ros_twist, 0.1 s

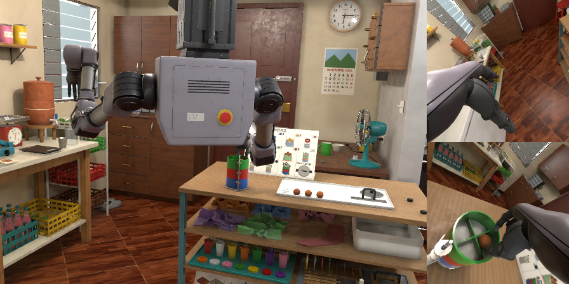R 666 -353 952, 12 -10 -99, 91 42 6, 20, tips 15 22 124, 23 70 126, 5 43 72, -11 40 64, -27 37 58. L 592 425 1214, 0 0 -100, -100 0 0, 96, tips 15 12 123, 26 -105 124, 5 -106 125, -16 -106 122, -40 -102 103. Base. Camera -1181 236 1357, 96 -22 -18, -22 -97 4

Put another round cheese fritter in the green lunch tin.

right_twist: {linear: {x: -0.088, y: -0.122, z: 0.040}, angular: {x: 0.13, y: 0.13, z: -0.10}}
right_gripper: {position: 0.020}
right_thumb: {thumb_x: 0.000, thumb_y: 0.000, thumb_z: 0.000}
right_index: {index_x: 0.000, index_y: 0.000, index_z: 0.000}
right_middle: {middle_x: 0.000, middle_y: 0.000, middle_z: 0.000}
right_ring: {ring_x: 0.000, ring_y: 0.000, ring_z: 0.000}
right_little: {little_x: 0.000, little_y: 0.000, little_z: 0.000}
left_twist: {linear: {x: 0.000, y: 0.000, z: 0.000}, angular: {x: 0.00, y: 0.00, z: 0.00}}
left_gripper: {position: 0.096}
left_thumb: {thumb_x: 0.000, thumb_y: 0.000, thumb_z: 0.000}
left_index: {index_x: 0.000, index_y: 0.000, index_z: 0.000}
left_middle: {middle_x: 0.000, middle_y: 0.000, middle_z: 0.000}
left_ring: {ring_x: 0.000, ring_y: 0.000, ring_z: 0.000}
left_little: {little_x: 0.000, little_y: 0.000, little_z: 0.000}
cmd_vel: {linear: {x: 0.000, y: 0.000}, angular: {z: 0.00}}
